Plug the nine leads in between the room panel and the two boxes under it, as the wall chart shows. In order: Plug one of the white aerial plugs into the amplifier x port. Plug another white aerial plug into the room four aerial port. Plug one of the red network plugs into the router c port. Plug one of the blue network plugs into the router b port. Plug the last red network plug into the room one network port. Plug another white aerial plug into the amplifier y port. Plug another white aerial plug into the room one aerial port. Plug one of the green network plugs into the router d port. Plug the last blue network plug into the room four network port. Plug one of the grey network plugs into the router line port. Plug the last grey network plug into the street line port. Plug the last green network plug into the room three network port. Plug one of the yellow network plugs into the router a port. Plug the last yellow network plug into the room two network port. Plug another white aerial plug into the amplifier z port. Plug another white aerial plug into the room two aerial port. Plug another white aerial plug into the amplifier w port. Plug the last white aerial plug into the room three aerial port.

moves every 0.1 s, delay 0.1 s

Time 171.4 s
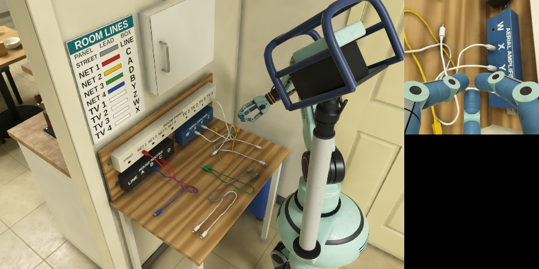C541 R548761586420557481454462580008t500488647i511506646m490506646e596664535

R476531503501483499500
R473531497501483498500
R470532490500484498500
R469532485500485499500
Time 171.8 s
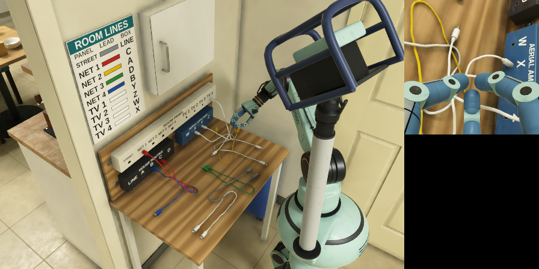C541 R538774587429559461434463565008t500488647i511506646m490506646e588682543

R473528483501488499500
R478523484501492499500
R485515488500496500500
R489511492
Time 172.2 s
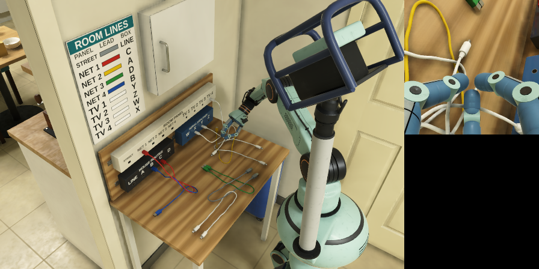C541 R527786580439560449422464551008t500488647i511506646m490506646e579694545

R494506496m499500500
hold
hold
hold
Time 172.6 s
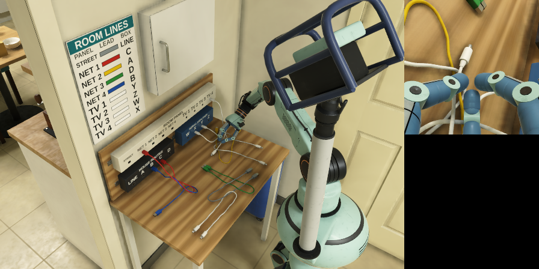C541 R524789577439560448422464551009t500488647i511506646m489506646e577696545

R495502494500495500500t500491500i508504500m493504500
R489505488500490499500
R485507486500488499500
R486507486500488500500
